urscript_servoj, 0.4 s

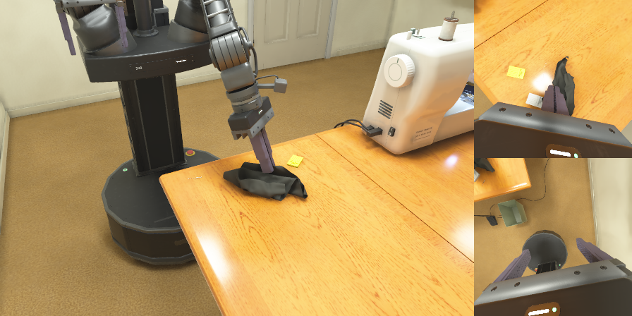R joints -14 -6 -1 123 -21 69 22, 374 -196 251, 0 0 -100, 0 -100 0, 110. L joints -25 79 -29 40 -9 57 59, 740 77 46, 29 21 -93, 61 -79 1, 2. Torso joints 524. Camera 1330 -266 541, -75 34 -57, 42 91 -1
servoj([-0.2440, -0.0992, -0.0155, 2.1432, -0.3674, 1.2042, 0.3806]) # right
rq_move(0) # right
servoj([-0.4336, 1.3746, -0.5097, 0.7017, -0.1508, 0.9894, 1.0299]) # left
rq_move(250) # left
set_torso([0.524])

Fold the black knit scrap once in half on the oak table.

servoj([-0.5437, 1.2842, -0.5498, 0.7560, -0.2191, 0.9586, 0.9923]) # left
rq_move(255) # left
